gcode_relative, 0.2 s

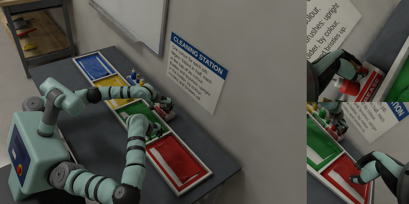R 568 -253 158, 7 0 -100, 100 -1 7, 27, tips 13 19 104, 18 59 105, 3 59 105. L 807 -75 57, 21 -7 -97, -91 35 -22, 16, tips 12 -24 104, 17 -52 105, 4 -52 105. Base. Camera 82 -805 1066, 47 56 -68, 80 -59 7

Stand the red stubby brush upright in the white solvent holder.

T1 G91 G1 X0.0 Y0.0 Z0.0 A0.0 B0.0 C0.0 S27.0
T2 G91 G1 X0.0 Y0.0 Z0.0 A0.0 B0.0 C0.0 S0.9
T2 M100 (thumb) -1.0 9.8 2.9
T2 M100 (index) 0.3 -5.3 2.8
T2 M100 (middle) -0.3 -2.2 0.6
